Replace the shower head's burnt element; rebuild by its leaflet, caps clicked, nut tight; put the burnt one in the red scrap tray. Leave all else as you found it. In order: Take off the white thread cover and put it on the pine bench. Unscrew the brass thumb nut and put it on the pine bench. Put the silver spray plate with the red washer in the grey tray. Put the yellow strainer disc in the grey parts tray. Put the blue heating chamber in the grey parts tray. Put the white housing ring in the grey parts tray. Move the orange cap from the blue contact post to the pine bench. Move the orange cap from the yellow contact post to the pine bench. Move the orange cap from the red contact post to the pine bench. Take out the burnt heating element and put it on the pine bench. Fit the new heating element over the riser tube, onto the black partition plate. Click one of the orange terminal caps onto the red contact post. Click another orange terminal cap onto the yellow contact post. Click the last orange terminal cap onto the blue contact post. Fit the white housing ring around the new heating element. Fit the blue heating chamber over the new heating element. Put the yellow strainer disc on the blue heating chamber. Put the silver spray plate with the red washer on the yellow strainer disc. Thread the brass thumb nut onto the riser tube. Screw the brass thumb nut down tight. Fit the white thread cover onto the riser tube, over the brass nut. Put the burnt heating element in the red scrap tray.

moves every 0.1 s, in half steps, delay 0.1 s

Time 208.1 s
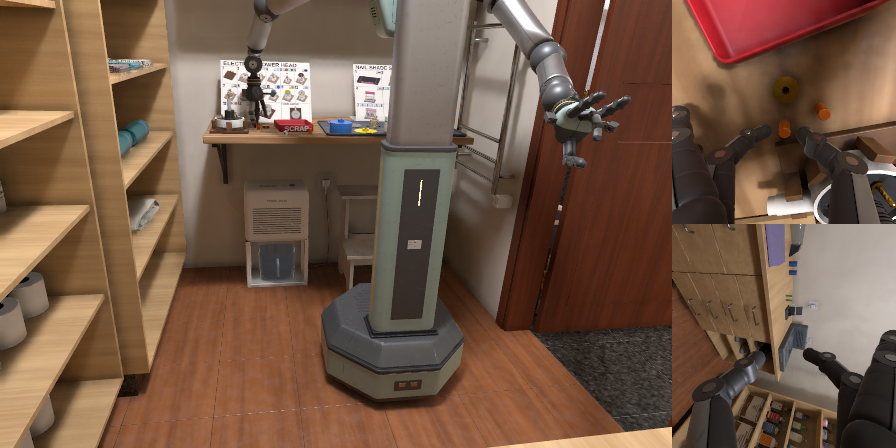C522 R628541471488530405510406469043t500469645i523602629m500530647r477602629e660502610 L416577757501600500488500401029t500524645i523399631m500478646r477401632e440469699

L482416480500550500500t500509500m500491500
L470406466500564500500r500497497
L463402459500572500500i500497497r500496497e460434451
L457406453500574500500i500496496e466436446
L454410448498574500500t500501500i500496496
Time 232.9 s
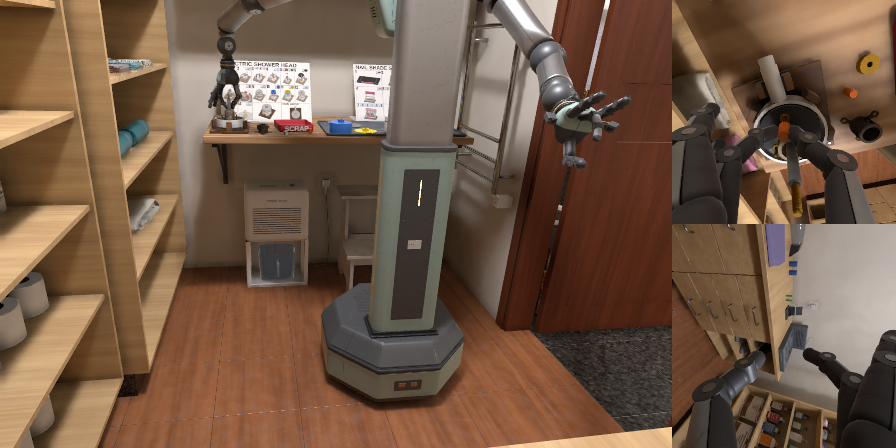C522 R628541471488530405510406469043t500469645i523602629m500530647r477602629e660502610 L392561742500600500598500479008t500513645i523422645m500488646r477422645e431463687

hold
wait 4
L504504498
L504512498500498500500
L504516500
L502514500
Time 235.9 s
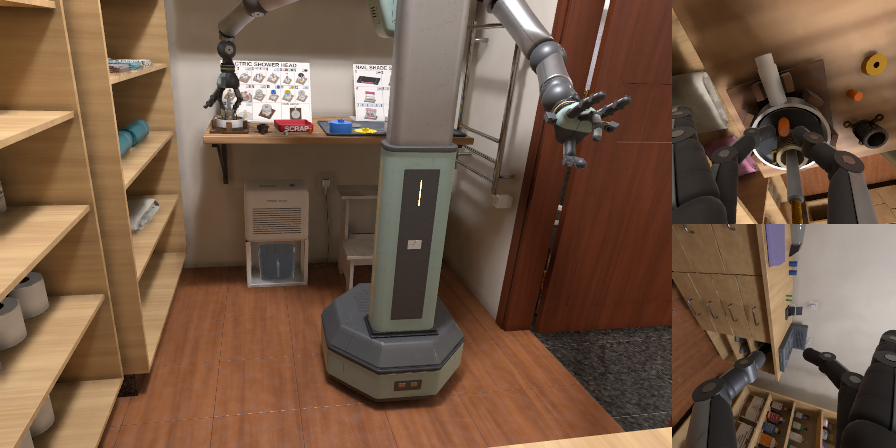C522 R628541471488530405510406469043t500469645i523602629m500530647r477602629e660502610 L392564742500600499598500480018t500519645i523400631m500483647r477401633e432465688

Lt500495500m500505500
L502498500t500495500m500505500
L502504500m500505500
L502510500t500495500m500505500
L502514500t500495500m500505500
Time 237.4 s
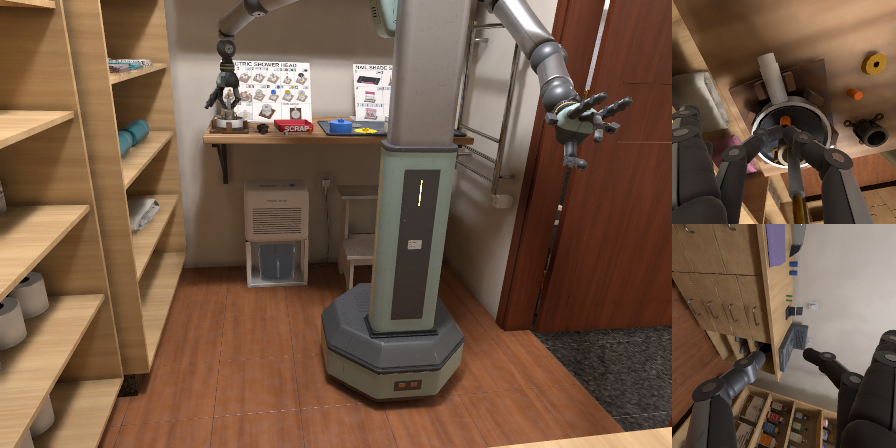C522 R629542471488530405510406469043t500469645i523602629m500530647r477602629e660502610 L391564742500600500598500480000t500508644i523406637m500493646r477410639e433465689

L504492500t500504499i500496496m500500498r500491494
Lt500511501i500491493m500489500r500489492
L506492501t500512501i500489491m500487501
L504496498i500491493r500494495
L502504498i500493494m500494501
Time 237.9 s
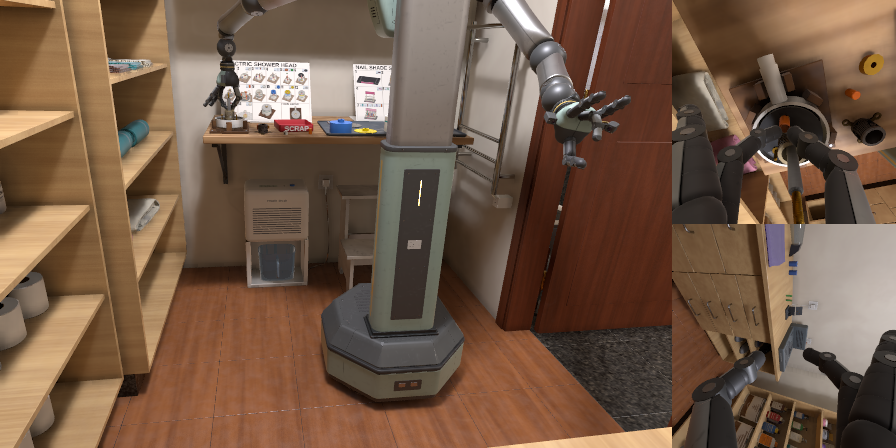C522 R628541471488530405510406469043t500469645i523602629m500530647r477602629e660502610 L392563742500600500598500480010t500515644i523404635m500487646r477401632e432465688

L502512498t500502500i500496496m500498500
L504518500t500498500i500497497m500502500
L504516500t500495500m500505500r500499499
L502512500m500505500
Lt500495500m500505500
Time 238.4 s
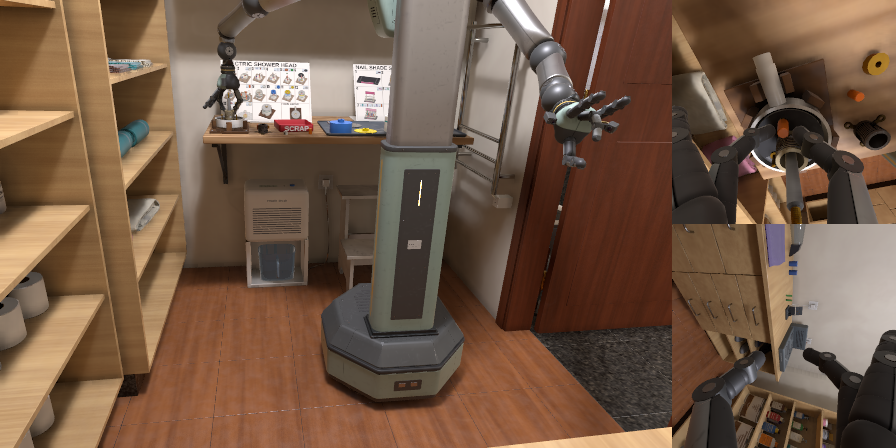C522 R628541471488530405510406469043t500469645i523602629m500530647r477602629e660502610 L392566742500600499598499480017t500518645i523398630m500483647r477398630e433466689

Lt500495500m500506500
Lt500495500m500501500
Lt500497498i500500501m500506497r500499499
L502496498t500492496i500505504m500515493r500502501
L502494500t500487494i500506505m500523489r500505504
L502492500t500486494i500509507m500523489r500507506
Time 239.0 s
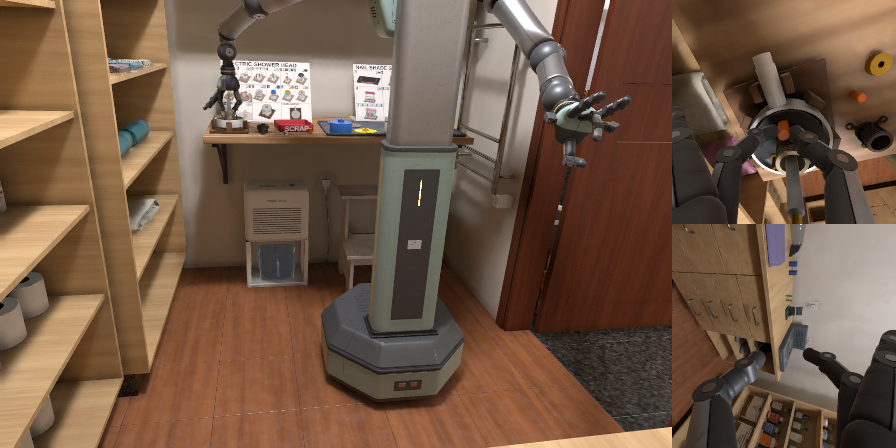C522 R628541471488530405510406469043t500469645i523602629m500530647r477602629e660502610 L392567742500600500598500480010t500514645i523398629m500487647r477400631e433467689

Lt500485493i500506504r500506504
Li500503502r500504503
Li500501500r500503502
Lt500489495m500517492r500503502
L502496498t500496499i500498499m500506498r500501500
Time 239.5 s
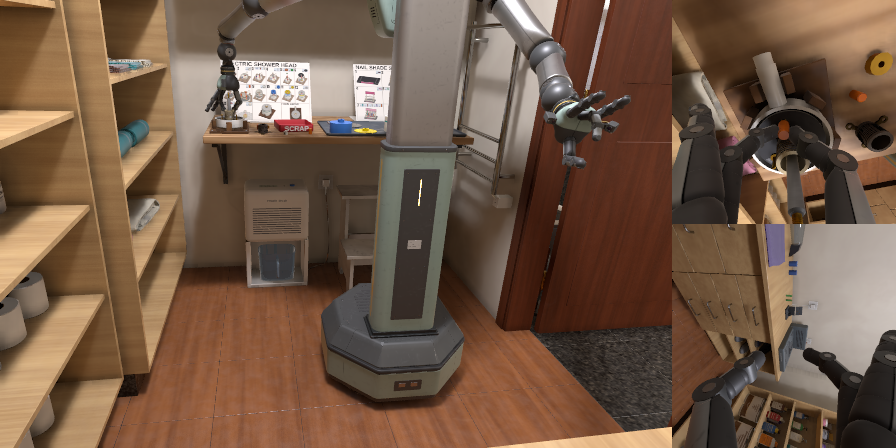C522 R628541471488530405510406469043t500469645i523602629m500530647r477602629e660502610 L392567742500600499598500480008t500513645i523413641m500488646r477409638e433467689

L502498498t500501500m500499500r500498499
hold
L502494500t500501500
L502488500m500500499
L502482500t500503499m500498499
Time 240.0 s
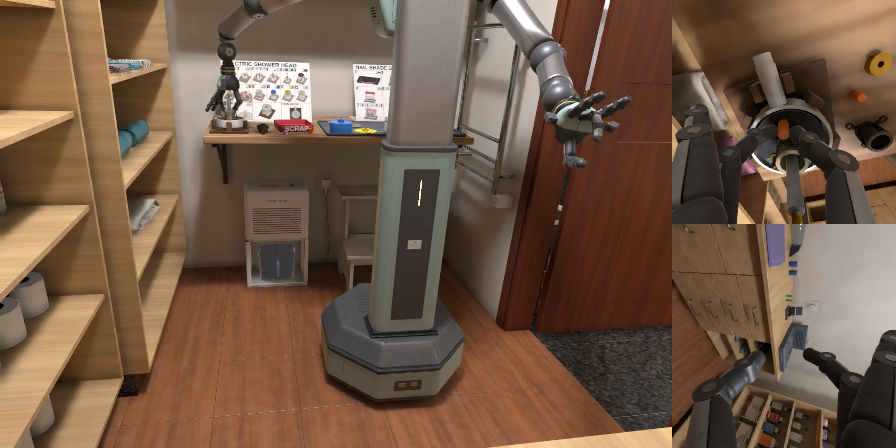C522 R629541471488530405510406469043t500469645i523602629m500530647r477602629e660502610 L392567742500600500598500480012t500515645i523412640m500486647r477408638e433467689

L502478498t500505499m500496499
L502476498
Lt500503500i500493495r500495496
Li500494495r500494495
L502498500i500489492r500494495
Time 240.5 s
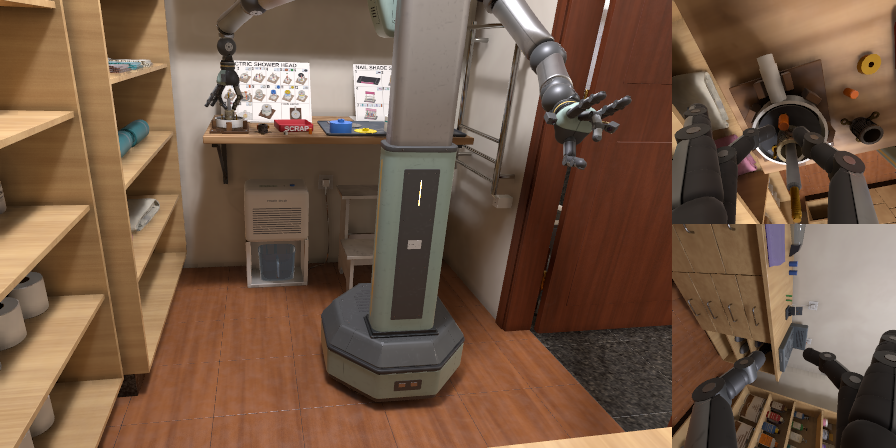C522 R628541471488530405510406469043t500469645i523602629m500530647r477602629e660502610 L392562742500600500598500480020t500520644i523409638m500482646r477406637e431464687

Li500491493r500493494
L508496501500506500500t500503500i500492494m500497500
L532490504500532500500
L558484507502562500500i500498498r500498498
L581490510502586500500
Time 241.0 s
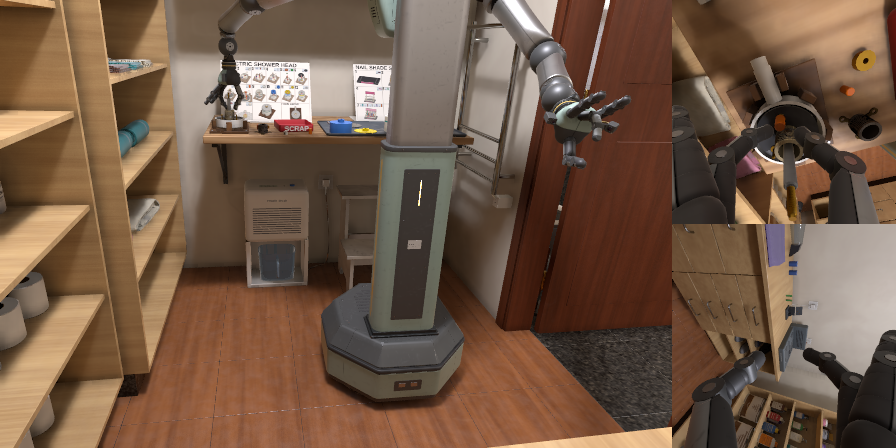C522 R628541471488530405510406469043t500469645i523602629m500530647r477602629e660502610 L395561743500600499595500470024t500521645i523399630m500480646r477399630e430463685

L593502511500596500500r500499499e488484480
L597522512500602500500
L587536512500600500500
L555548509500574498500
L526548503500546498500
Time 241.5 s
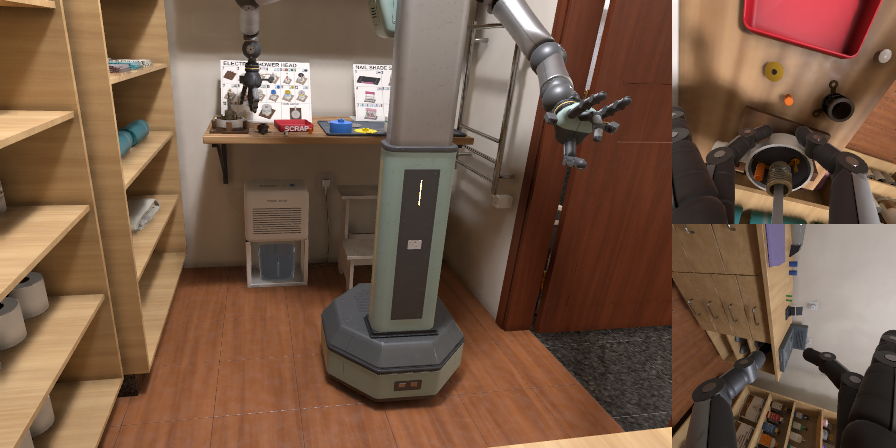C522 R629541471488530405510406469043t500469645i523602629m500530647r477602629e660503610 L418565745499600500535501406026t500523645i523397629m500479646r477398629e427462680

L508530501500522500500
hold
hold
hold
hold
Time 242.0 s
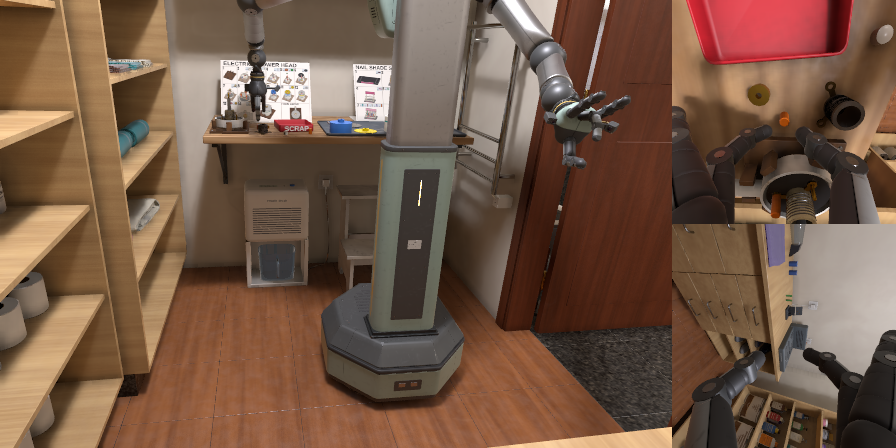C522 R628541471488530405510406469043t500469645i523602629m500530647r477602629e660503610 L421572746500600500514500401026t500523645i523397629m500479646r477398629e429464682

hold
hold
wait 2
L502516500
L502532500t500499500m500501500
L502536500t500496500m500504500
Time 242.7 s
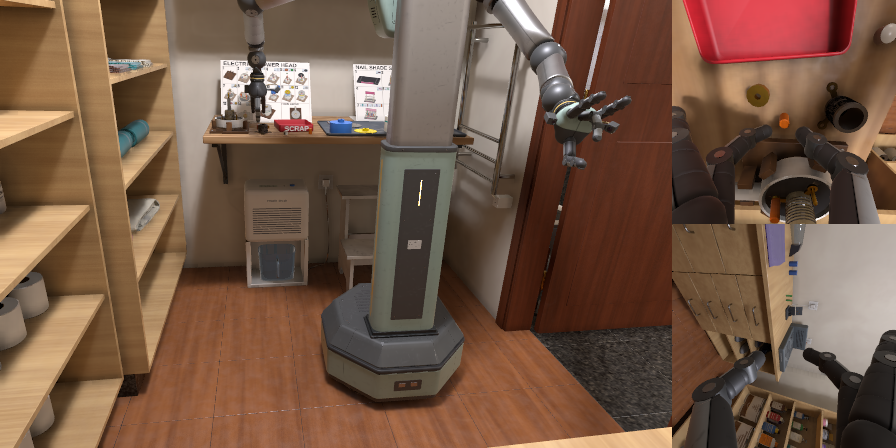C522 R628541471488530405510406469043t500469645i523602629m500530647r477602629e660503610 L421574746500600500514500401026t500523645i523397629m500479646r477398629e429465682

L502530500
L502518500500500500500t500496500m500504500
Lt500496500m500504500
Lt500496500m500504500
L502498498500500500500t500496500m500504500
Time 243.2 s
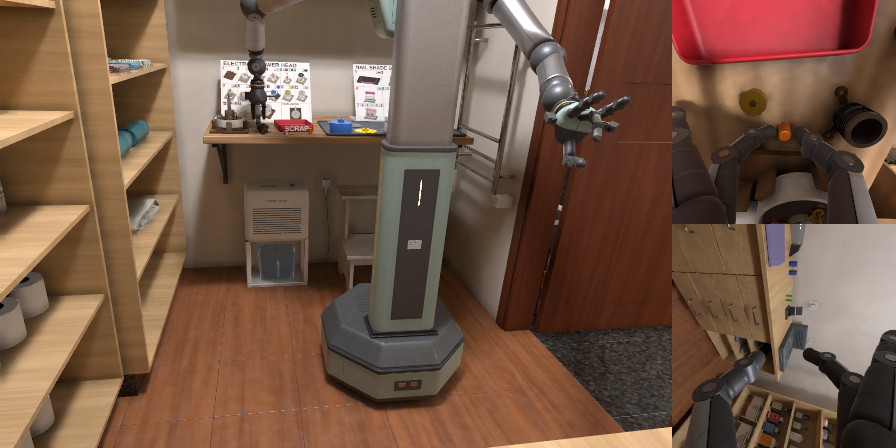C522 R628541471488530405510406469043t500469645i523602629m500530647r477602629e660503610 L421580746500600500514500401017t500518644i523397629m500484646r477398629e431469685

Lt500496500m500504500
Lt500496500m500504500
Lt500499500m500501500
Lt500497499i500502502m500506498r500502502
Lt500494497i500506505m500511495r500506505
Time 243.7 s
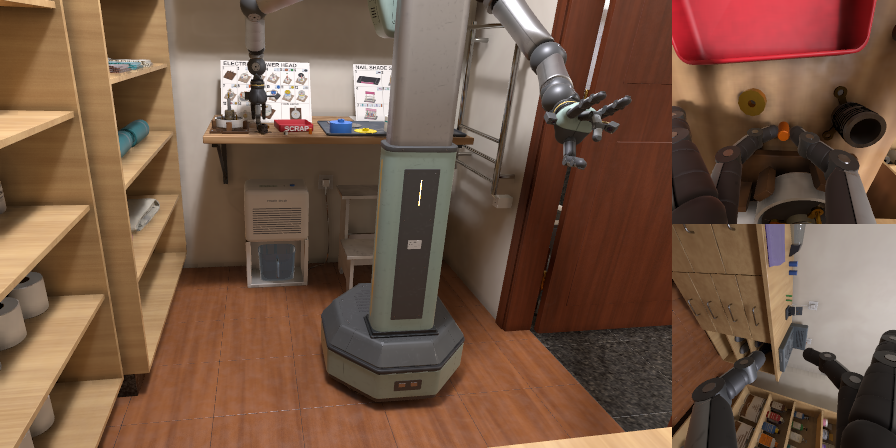C522 R628541471488530405510406469043t500469645i523602629m500530647r477602629e660503610 L421580746500600500514500401011t500515645i523397629m500486647r477398629e431469684

Lt500493497m500512495
L500494500t500492497i500506505m500513495r500506505
L500470498500506500500i500506505r500506505
L493444493500514500500i500506505r500507505
L471426476500528500500i500507505m500512495r500507505
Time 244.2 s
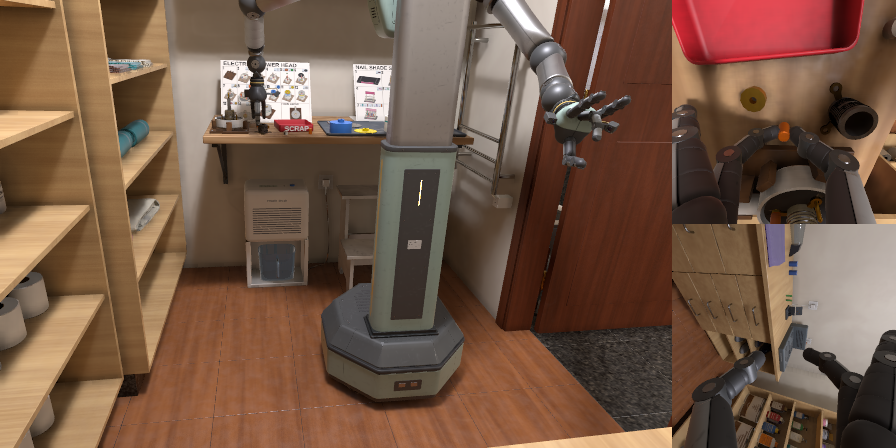C522 R628541471488530405510406469043t500469645i523602629m500530647r477602629e660503610 L421576746500600500511500401009t500514644i523405636m500488646r477405636e430467683

L445418455500544500500r500507504
L428428441500550500500r500507504
L425448439500548500500i500503502r500507504
L445484457498534500500i500504502r500507504
L470512478498518500500
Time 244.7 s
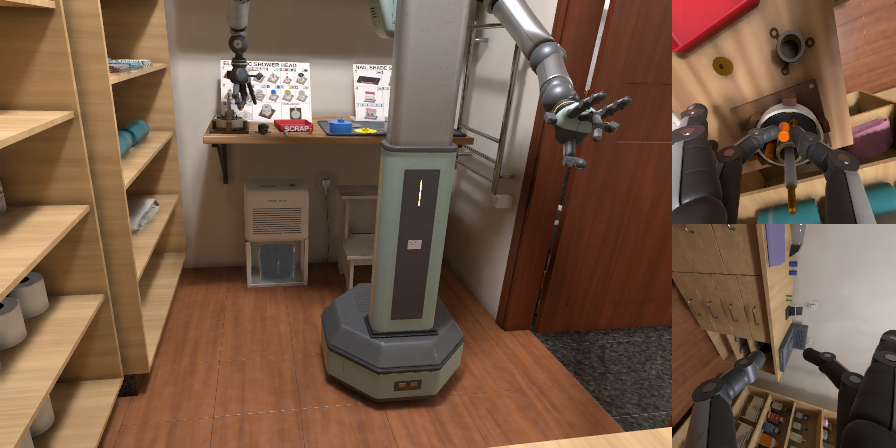C522 R628541471488530405510406469043t500469645i523602629m500530647r477602629e660503610 L404558732500600501472500404009t500514644i523412640m500488646r477416642e423456670

L493516493e502498502
L498504500500502500500i500503502r500502501
Li500504502
hold
Li500501500r500501500
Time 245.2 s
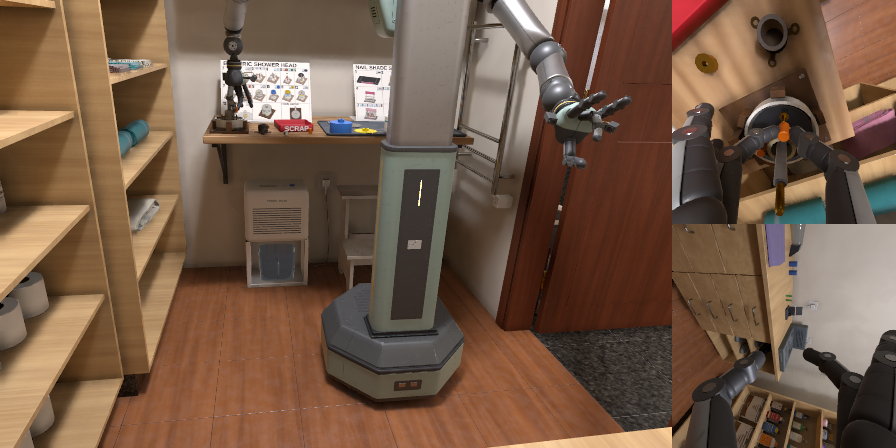C522 R629541471488530405510406469043t500469645i523602629m500530647r477602629e660502610 L401561731500600500466500406009t500514644i523418643m500488646r477420644e422456669

Li500502500
hold
Li500504501r500502500
hold
L504500500
L504504500500500502500
L504510502
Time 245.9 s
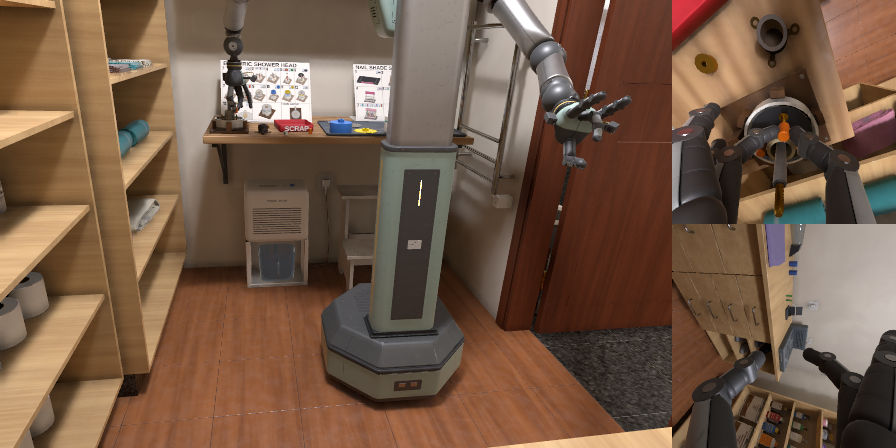C522 R628541471488530405510406469043t500469645i523602629m500530647r477602629e660502610 L401561731500600500466500406009t500514644i523423645m500488646r477423645e422456669

L502516502
L502516502
L502510502
hold
hold
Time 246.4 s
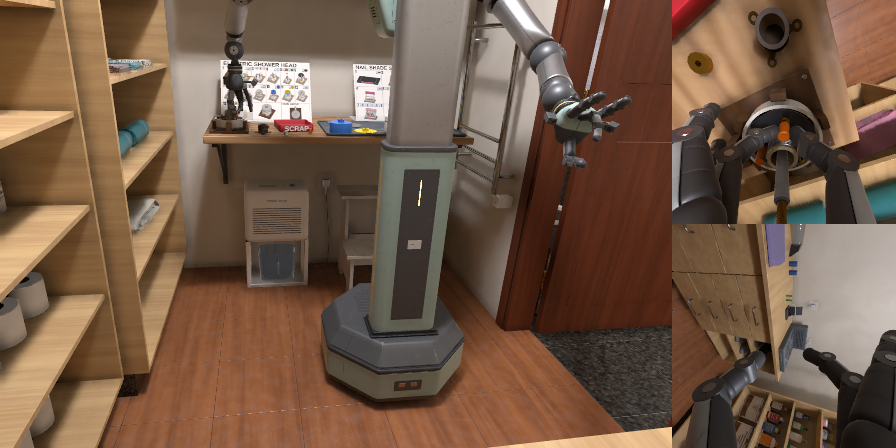C522 R628541471488530405510406469043t500469645i523602629m500530647r477602629e660502610 L401565731500600500466500406009t500514644i523423645m500488646r477423645e423458671

hold
L502506500t500491496i500499500m500514494r500499500
L502512500t500492497m500512495
Lt500497499i500500501m500504498
Lt500501500i500501500m500499500r500501500
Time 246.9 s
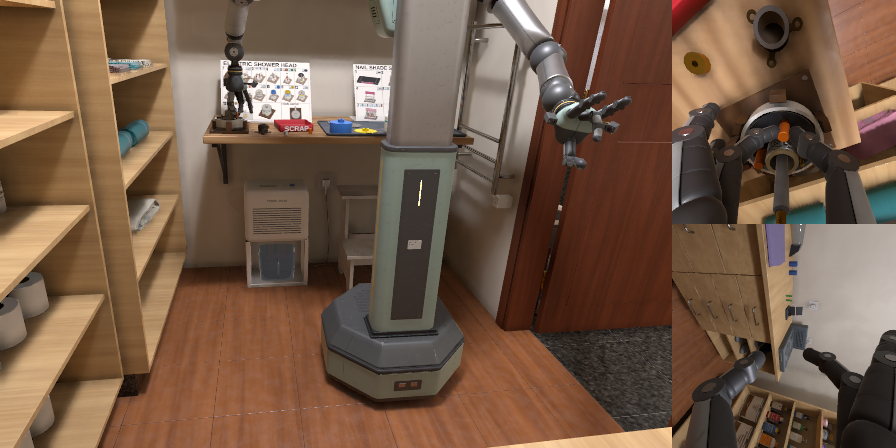C522 R628541471488530405510406469043t500469645i523602629m500530647r477602629e660502610 L401567731500600500466500406008t500514644i523422645m500488646r477422645e423458671

hold
Lt500501500m500499500
Lt500501500
Lt500504500i500495498m500497500r500495498
Lt500504500m500497500
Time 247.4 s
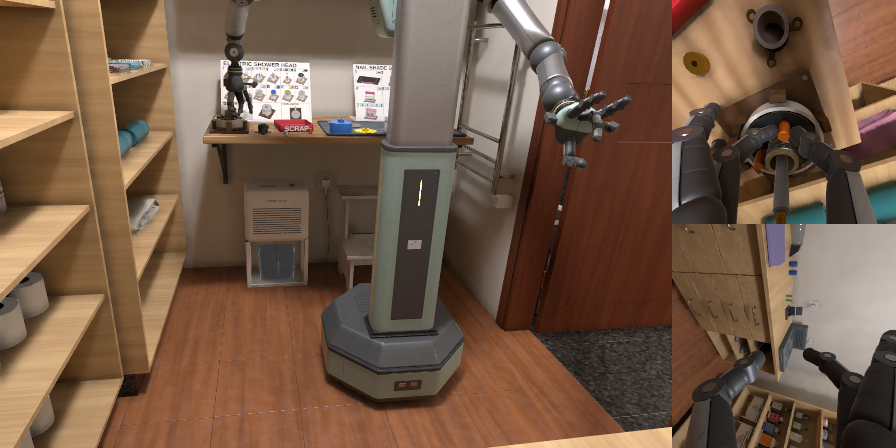C522 R628541471488530405510406469043t500469645i523602629m500530647r477602629e660502610 L401566731500600500466500406013t500516645i523423645m500486646r477423645e423458671

Li500494498r500494498
Li500489494m500498500r500489494
Li500487492r500487492
L502492500i500487491r500487491
L502486500t500499500i500486490m500501500r500486490
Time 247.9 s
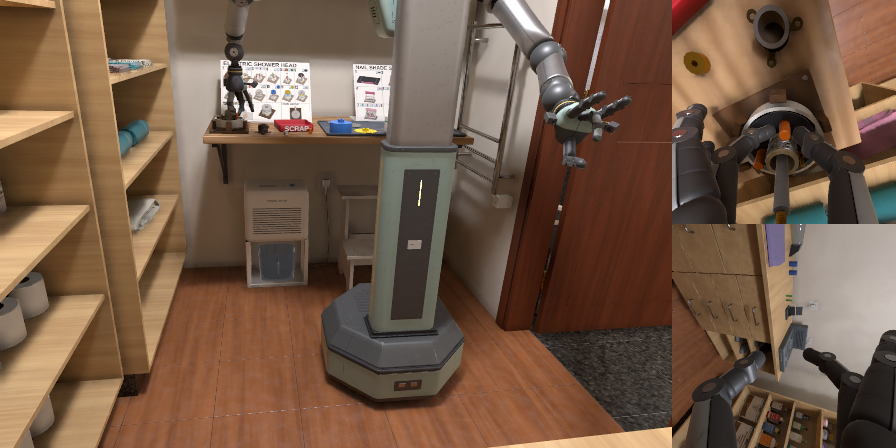C522 R628541471488530405510406469043t500469645i523602629m500530647r477602629e660502610 L401566731500600500466500406020t500520645i523407637m500482646r477408637e423458671

L502480502t500496500m500505500
L502476502
L502482502t500496500m500505500
L502490502t500496500m500505500
L502498502t500496500m500505500
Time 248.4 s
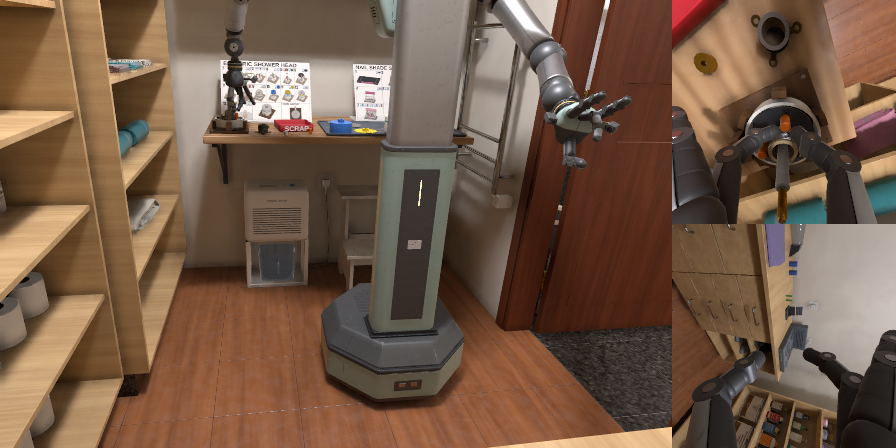C522 R628541471488530405510406469043t500469645i523602629m500530647r477602629e660502610 L401562731500600500466500406011t500516644i523397629m500487646r477398630e423457670

L502504500t500496500m500505500
L502510500t500496500m500505500
L502514500t500496500m500505500
L502518500t500496500
L502518498t500496500m500499500
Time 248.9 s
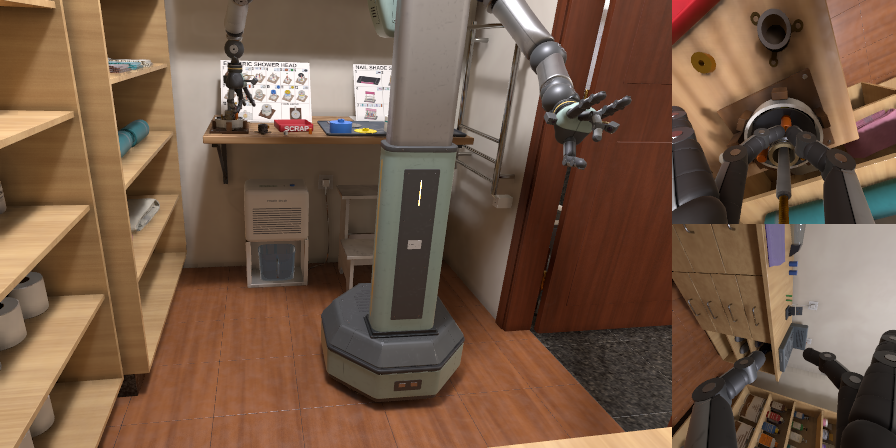C522 R628541471488530405510406469043t500469645i523602629m500530647r477602629e660502610 L401564732500600500466500406000t500511645i523397629m500493647r477398630e423457671

hold
Lt500496500
L500516500t500500501m500501500
Lt500497499i500501501m500509497r500501501
L502516502t500496498i500503503r500505504
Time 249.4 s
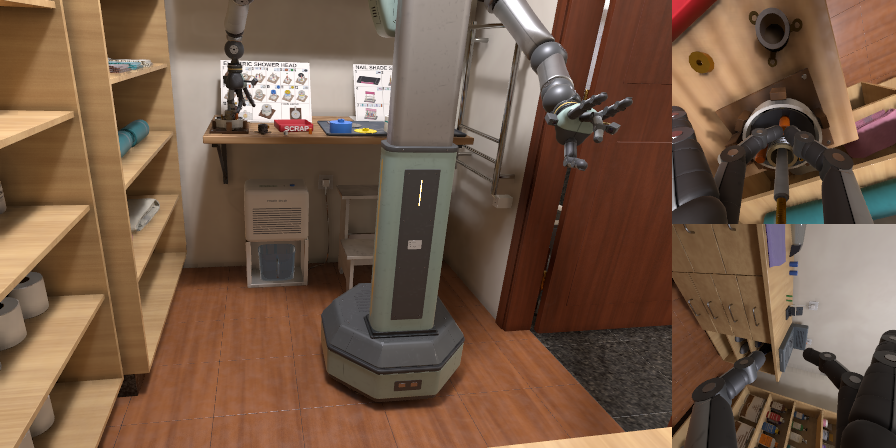C522 R629542471488530405510406469043t500469645i523602629m500530647r477602629e660502610 L401564731499600500467500406000t500509644i523397629m500491646r477398630e423458671

L502518502i500504504r500506505
Lr500506505
Li500503503r500505504
hold
L502518500
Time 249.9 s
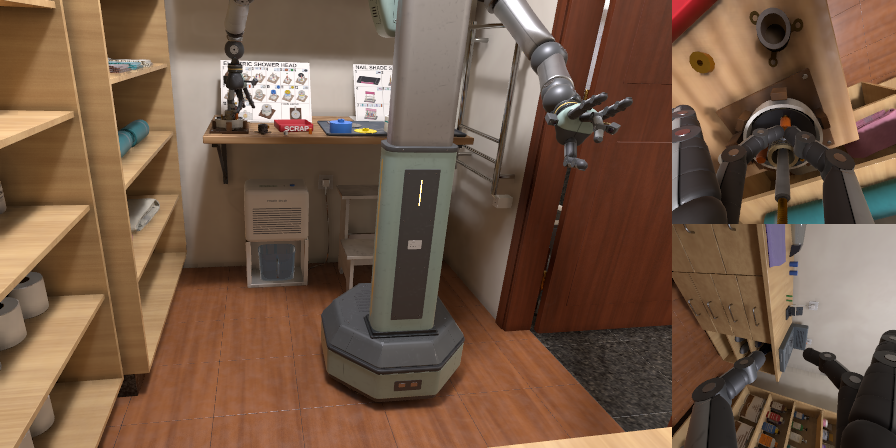C522 R629542471488530405510406469043t500469645i523602629m500530647r477602629e660502610 L401564731499600500467500406000t500510644i523403634m500493646r477405636e423458671

hold
Li500501500r500502501
L500506500
L500496500t500496499r500501500
L500494500t500500499i500498499m500503498r500497498
L502492500t500507501i500495497m500494500r500493495
L502492498t500511501i500494495m500489501r500490493
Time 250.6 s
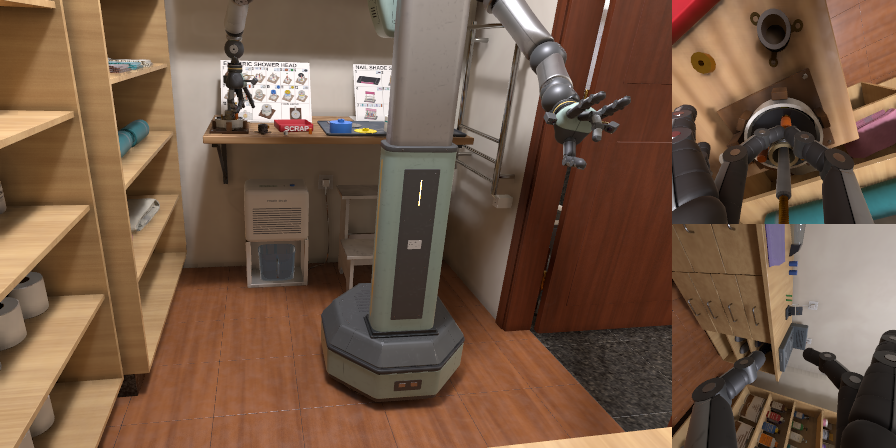C522 R628541471488530405510406469043t500469645i523602629m500530647r477602629e660502610 L401564732500600500466500406000t500509644i523402633m500494646r477406636e423457670

Lm500488501
L502498500i500497497
L502504502i500497497
L502512500i500497498r500499499
L502518498t500498500i500497497m500502500
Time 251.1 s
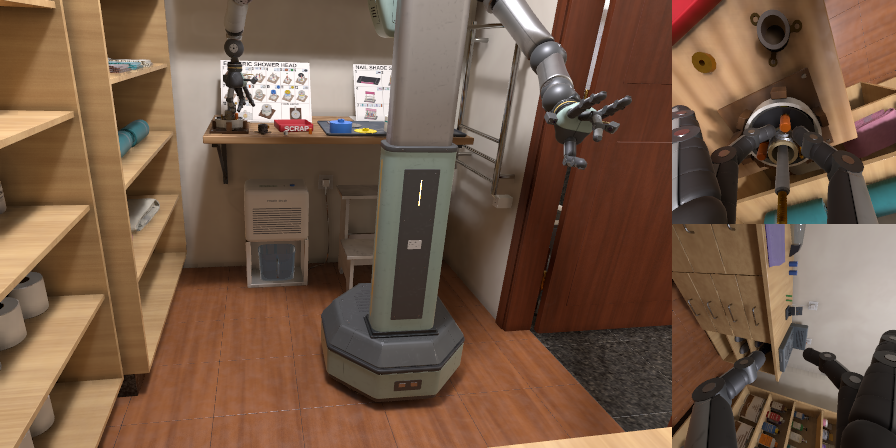C522 R629541471488530405510406469043t500469645i523602629m500530647r477602629e660502610 L401563731500600500466500406019t500519645i523401632m500482646r477398630e423457670

L502516498t500495500i500497497m500505500
L502512500
L502506500t500495500m500505500
Lt500499500m500505500
Lt500501500m500505500
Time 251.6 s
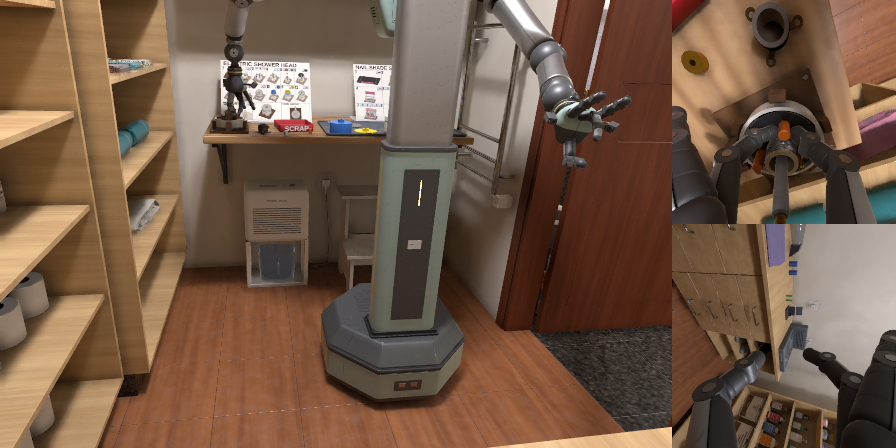C522 R628541471488530405510406469043t500469645i523602629m500530647r477602629e660502610 L401567731500600500466500406012t500516645i523398629m500486647r477397629e424459671

Lt500495498i500501501m500507497r500501501
L502496500t500488495i500505504m500515493r500506505
L502494500t500483493i500506505m500521489
Li500506505r500506505
L502494500i500506505m500521489r500506505
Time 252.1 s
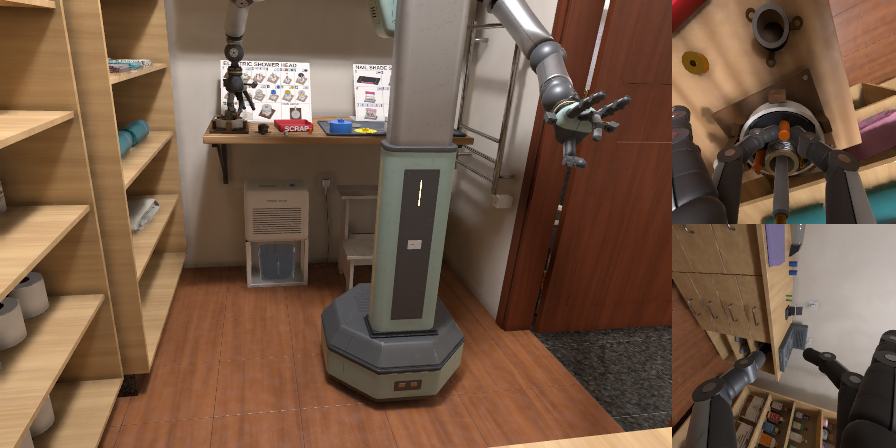C522 R628541471488530405510406469043t500469645i523602629m500530647r477602629e660502610 L401567731500600500466500406008t500514645i523401632m500488646r477401633e424459671

Li500506505r500506505
Li500507505r500507505
Lt500489495i500504503m500517492r500504503
L502496500t500496499i500499499m500506498r500499499
L502498500t500501500i500496497m500499500r500495497
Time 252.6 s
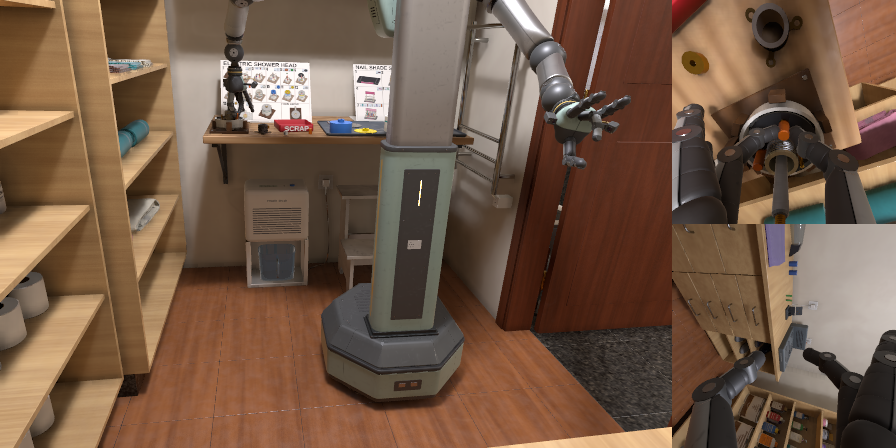C522 R628541471488530405510406469043t500469645i523602629m500530647r477602629e660502610 L401567731500600500466500406008t500514645i523410639m500488647r477409639e423459671

Li500496497
L502496500t500501500m500499500
L502488500
L502482500t500503499m500498499
L502478500t500504499m500496499
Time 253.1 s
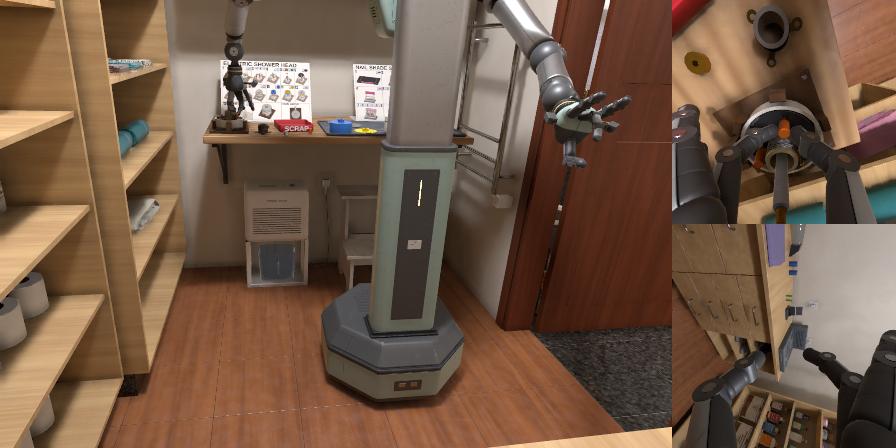C522 R628541471488530405510406469043t500469645i523602629m500530647r477602629e660502610 L401565731500600500466500406013t500516645i523406636m500486647r477405636e423458670

L502478500i500498499r500499499
L502484500t500502500i500495496m500497500r500496497
Li500494495r500494495
Lr500494495
Li500496496
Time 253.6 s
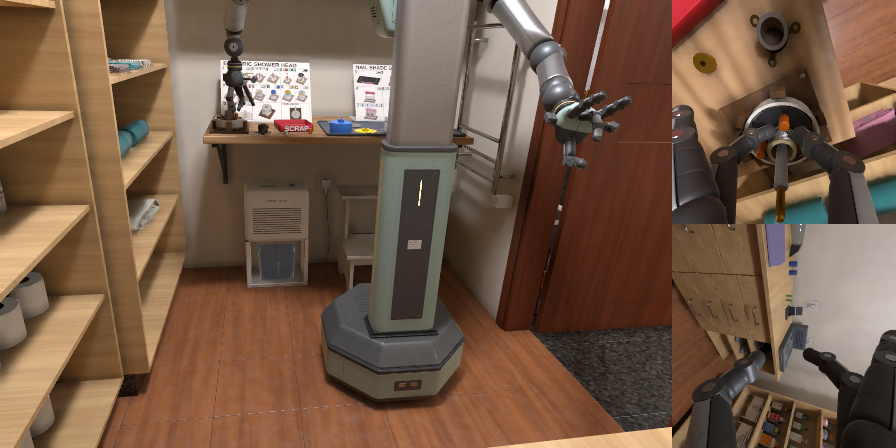C522 R628541471488530405510406469043t500469645i523602629m500530647r477602629e660502610 L401562731500600500466500406020t500520644i523401632m500482646r477401632e423457669

Lr500496497
hold
L514494502500518500500t500503500m500497500r500498498
L536482502500550500500r500499499
L556478503500576500500i500499500
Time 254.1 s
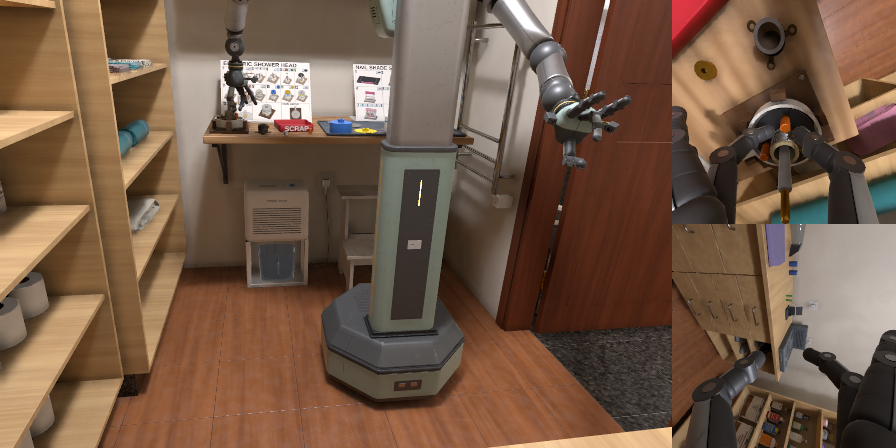C522 R628541471488530405510406469043t500469645i523602629m500530647r477602629e660502610 L403561731500600500457500410022t500521645i523398629m500481646r477398629e423457669

L572484501500590500500e495482487
L580492501500596500500e497484492
L578494503500596500500
L578498503500596498500
L580500503500598498500
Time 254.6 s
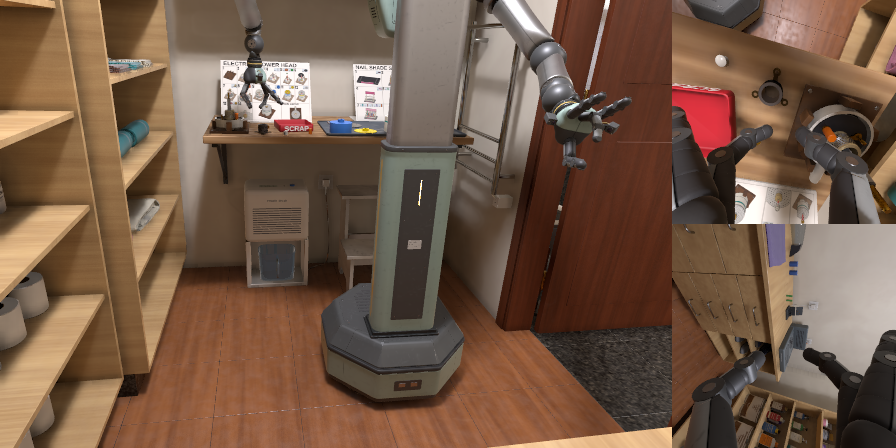C522 R629541471488530405510406469043t500469645i523602629m500530647r477602629e660503610 L423558732499600500403499476026t500522645i523397629m500479646r477398629e421453666

L580502501500598500500
L580502501500598500500
L582502502500598498500e507498527
L580504503500596500500
L580506503500596500500
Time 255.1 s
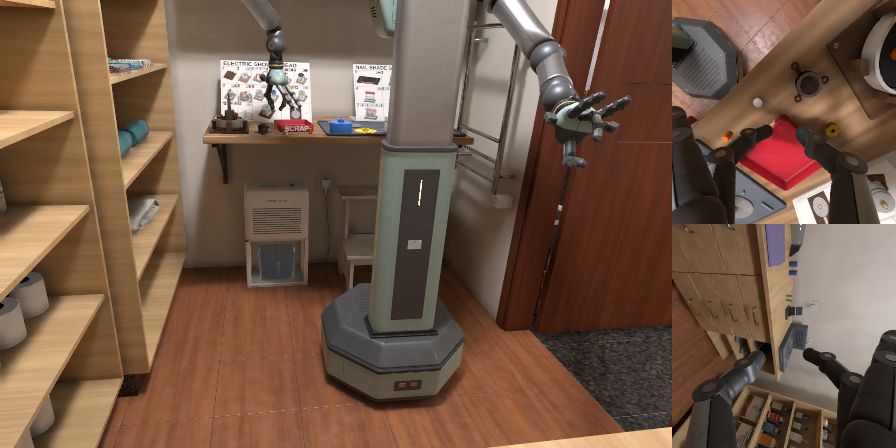C522 R628541471488530405510406469043t500469645i523602629m500530647r477602629e660502610 L445559732500600500424500565026t500523645i523397629m500479646r477398629e422453670

L580508501500596498500
L580508501500596498500
L578510501500598500500e517504544
L578514501500598500500e520504549
L578518501500598500500e524508551
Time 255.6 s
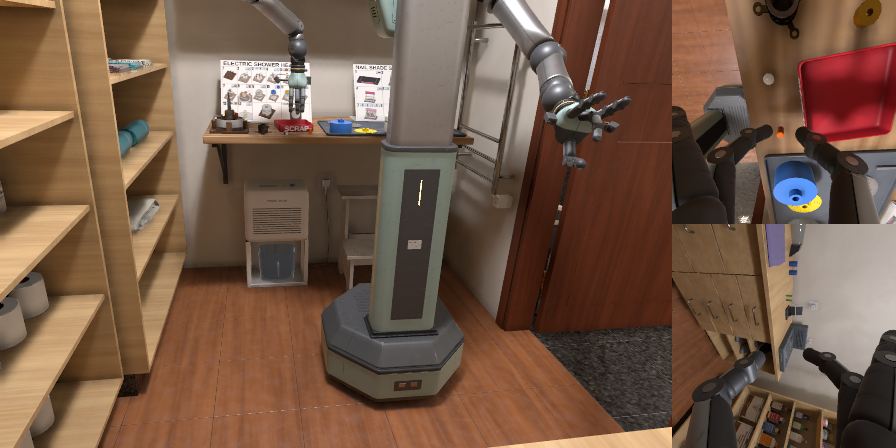C522 R628541471488530405510406469043t500469645i523602629m500530647r477602629e660502610 L466562732500600500507500600026t500523645i523397629m500479646r477398629e426455680

L564524500500582500500e523512543
L540534501500556498500e519516530
L520530498500532498500
L506514499
L500502500500502500500
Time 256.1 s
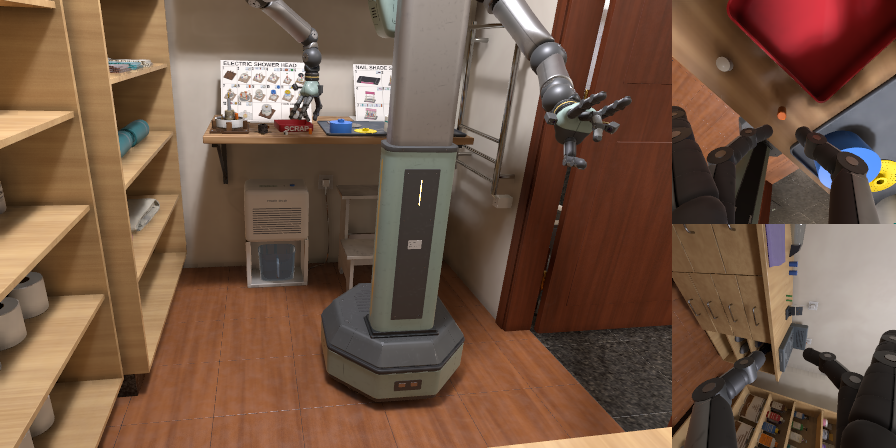C522 R629541471488530405510406469043t500469645i523602629m500530647r477602629e660503610 L479569732500600500559500580026t500523645i523397629m500479646r477398629e432458691

hold
hold
L502498500
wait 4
L498514500
L496528500502500500500
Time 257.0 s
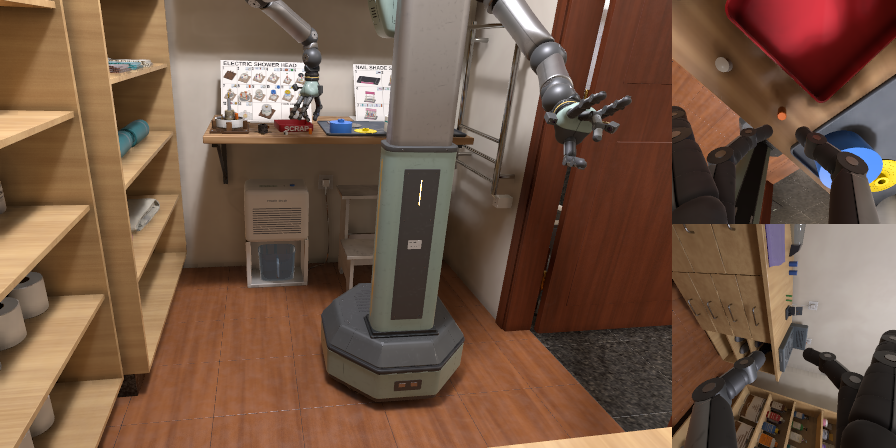C522 R629541471488530405510406469043t500469645i523602629m500530647r477602629e660503610 L478569732500600500560500580026t500523645i523397629m500479646r477398629e432458691

L496534500
L498532498t500499500m500501500
L500530500t500496500m500504500
L500526500
L502514500t500496500m500504500
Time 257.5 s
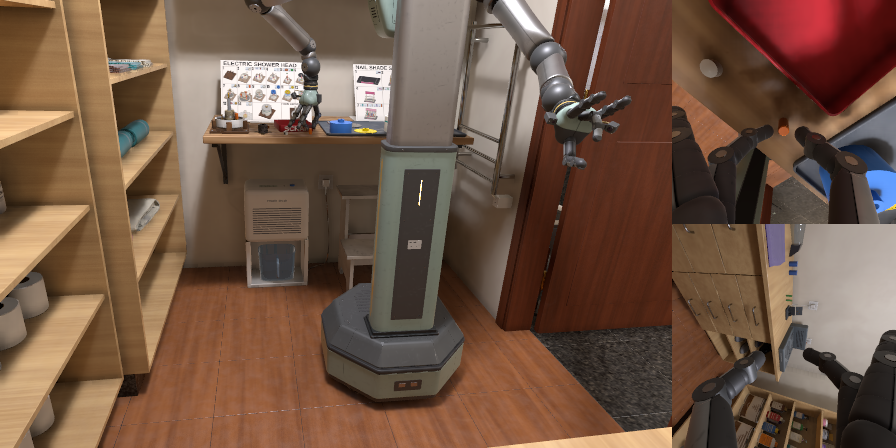C522 R628541471488530405510406469043t500469645i523602629m500530647r477602629e660503610 L477578732500600500560500580022t500521645i523397629m500481646r477398629e433463691

Lt500496500m500504500
Lt500496500m500504500
L500500500t500496500m500504500
L500500500t500496500m500504500
Lt500498500m500501500
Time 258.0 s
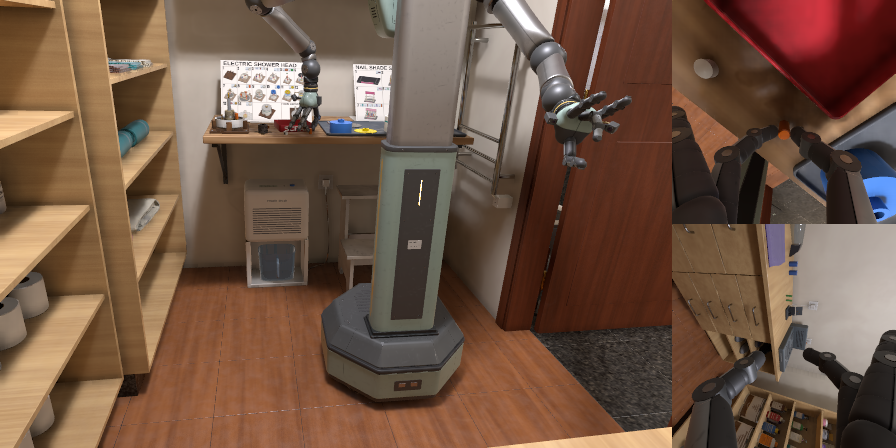C522 R629541471488530405510406469043t500469645i523602629m500530647r477602629e660503610 L477580732500600500560499580012t500516645i523397629m500486646r477398629e434464692

Lt500498499m500504498r500501501
Lt500495498i500503503m500509496r500505504
Lt500493497i500506505m500513495r500506505
Li500506505r500506505
Lt500492497i500506505r500506505
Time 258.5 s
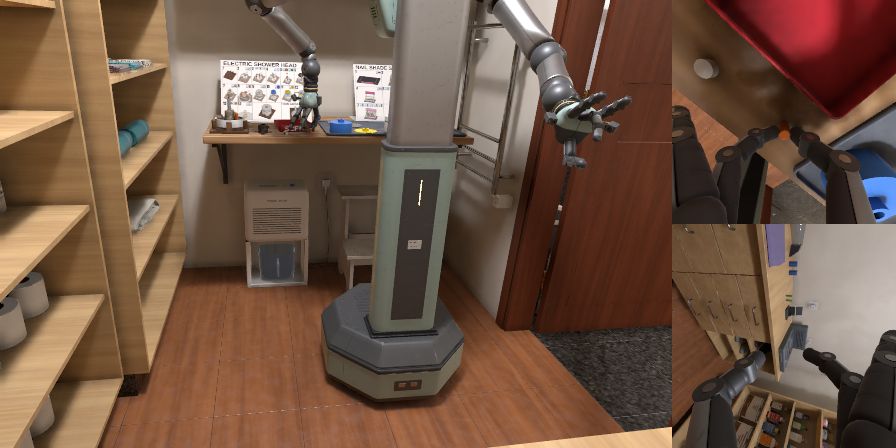C522 R629541471488530405510406469043t500469645i523602629m500530647r477602629e660503610 L477580732500600500560499580009t500515644i523401632m500488646r477402633e434464692

Li500506505r500506505
Li500506505r500507505
Li500506505r500506504
hold
Li500503502r500504502
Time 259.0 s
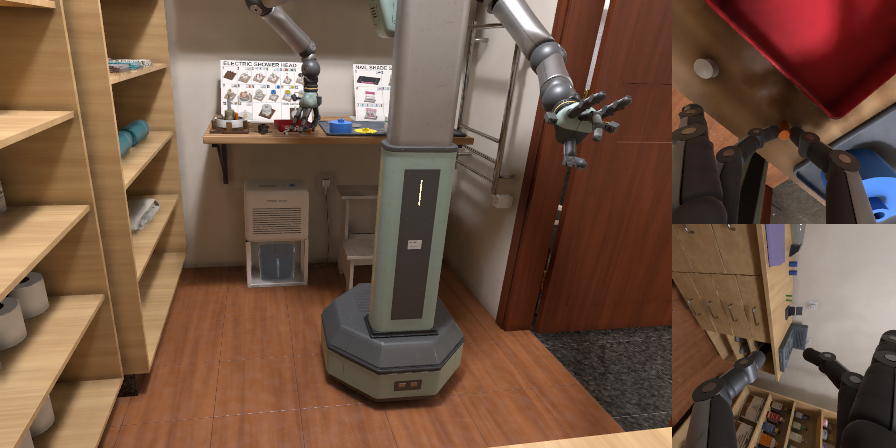C522 R629541471488530405510406469043t500469645i523602629m500530647r477602629e660503610 L477580732500600500560499580009t500515644i523409639m500488646r477411640e434464692

Lr500504502
Lr500504502
Lr500505503
L500484500500498500500
L498460500500494500500
L478436499500484502500
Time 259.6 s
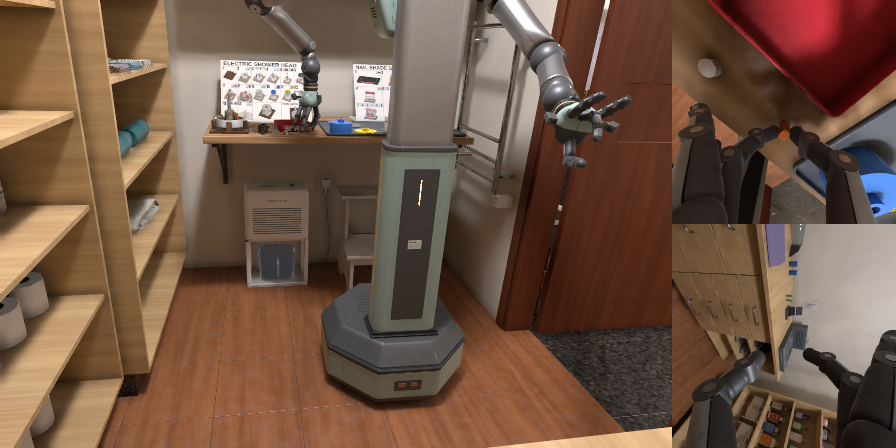C522 R629541471488530405510406469043t500469645i523602629m500530647r477602629e660503610 L477577732500600501559499581009t500515644i523413641m500488646r477418644e433463691

L448420500500470500500
L422416497498460500500
L404422495498458500500
L394430495500458500500
L390438497500456500500e477464437
